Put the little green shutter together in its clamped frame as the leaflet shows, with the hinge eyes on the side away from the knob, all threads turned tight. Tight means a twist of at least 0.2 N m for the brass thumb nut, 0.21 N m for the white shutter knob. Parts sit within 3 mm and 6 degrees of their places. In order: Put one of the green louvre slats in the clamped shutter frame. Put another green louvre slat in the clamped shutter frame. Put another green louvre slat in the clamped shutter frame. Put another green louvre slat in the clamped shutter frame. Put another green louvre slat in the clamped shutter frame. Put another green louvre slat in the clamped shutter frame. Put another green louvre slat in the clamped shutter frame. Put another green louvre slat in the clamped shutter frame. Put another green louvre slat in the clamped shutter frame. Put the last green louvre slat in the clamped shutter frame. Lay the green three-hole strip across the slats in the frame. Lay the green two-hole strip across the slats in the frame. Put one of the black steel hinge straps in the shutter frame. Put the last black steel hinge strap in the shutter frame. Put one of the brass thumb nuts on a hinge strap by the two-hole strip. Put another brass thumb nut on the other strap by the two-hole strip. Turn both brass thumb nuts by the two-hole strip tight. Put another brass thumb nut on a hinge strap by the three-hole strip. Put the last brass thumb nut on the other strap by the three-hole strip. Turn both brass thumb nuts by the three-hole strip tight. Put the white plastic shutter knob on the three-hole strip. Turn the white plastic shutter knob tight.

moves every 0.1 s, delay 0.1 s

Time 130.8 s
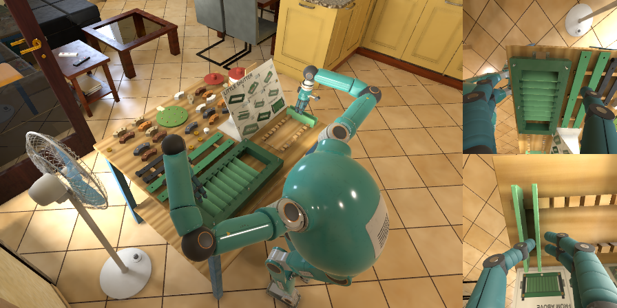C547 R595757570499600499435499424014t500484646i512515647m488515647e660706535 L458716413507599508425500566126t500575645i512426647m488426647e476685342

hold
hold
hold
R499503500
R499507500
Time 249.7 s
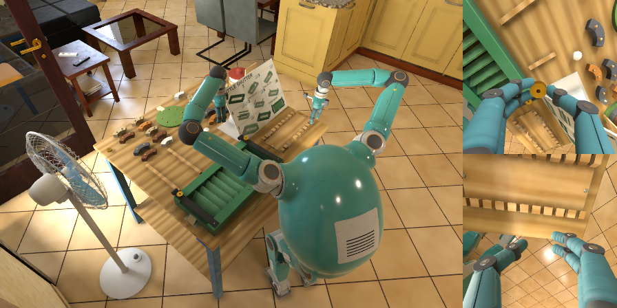C547 R604747542500600500552500585038t500472646i512526647m488527646e677681527 L486723517499600501468499595018t500517645i512483646m488482646e461684449

L537473473499472499500e506482491
L534474475500472499500
L526480480499477500500
L518487487499484500500
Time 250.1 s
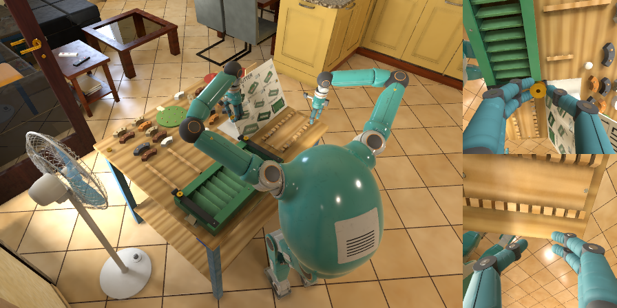C547 R605747542500600500552500585038t500472646i512526647m488527646e677681527 L501712506500600501432499574018t500517645i512483646m488482646e463677445

L510493494500492499500
hold
hold
hold
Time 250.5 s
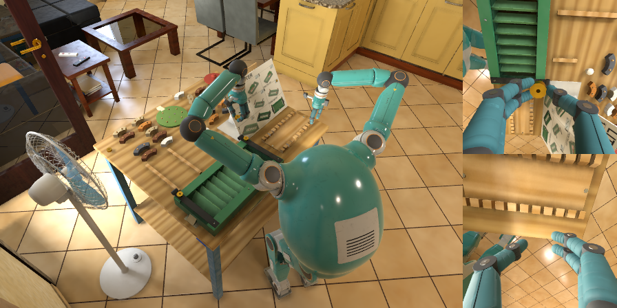C547 R604747542500600500552500585038t500472646i512526647m488527646e677681527 L504709504500600500425500566018t500517645i512483646m488482646e464674445

L500500501499500500500
B501498500
B502495500
L500500500 B503493499
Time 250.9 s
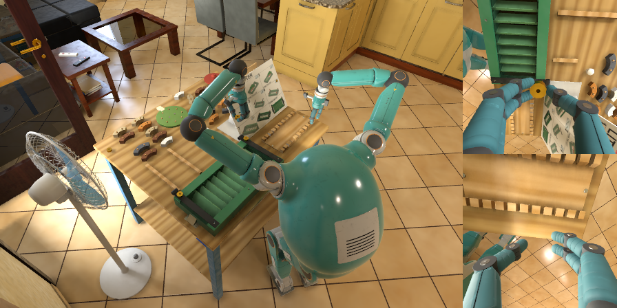C547 R605747542500600500552500585038t500472646i512526647m488527646e677681527 L505709504500600499425501566018t500517645i512483646m488482646e464674446

B503491499
B504488498
B505486498
B506484498
